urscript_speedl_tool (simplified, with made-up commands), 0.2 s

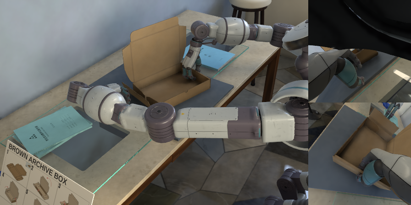R 179 1060 1701, 24 95 19, -76 30 -58, 5, tips 22 49 151, 30 74 152, 6 76 152. L -196 1032 1414, 34 90 26, -72 43 -55, 35, tips 21 -31 153, 29 -86 154, 6 -86 155. Base. Camera 1102, -2 59 81, 100 4 0

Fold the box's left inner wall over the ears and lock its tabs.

right: speedl(in_tool([0.000, 0.000, 0.000, 0.00, 0.00, 0.00]), a=5)
right: rq_move(255)
right: set_thumb([0.000, 0.000, 0.000])
right: set_index([0.000, 0.000, 0.000])
right: set_middle([0.000, 0.000, 0.000])
left: speedl(in_tool([0.000, -0.138, 0.062, 0.21, -0.02, 0.01]), a=5)
left: rq_move(180)
left: set_thumb([0.000, 0.000, 0.000])
left: set_index([0.000, 0.000, 0.000])
left: set_middle([0.000, 0.000, 0.000])
set_base([0.000, 0.000, 0.00])
